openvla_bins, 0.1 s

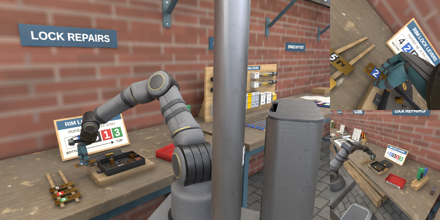R -341 216 947, 4 98 19, -60 -13 79, 24, tips 13 10 104, 20 46 106, 5 46 105. Base. Camera 1352, -3 -98 -20

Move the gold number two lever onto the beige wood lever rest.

112 132 123 128 128 128 27 128 128 128 128 128 128 128 128 128 128 128 128
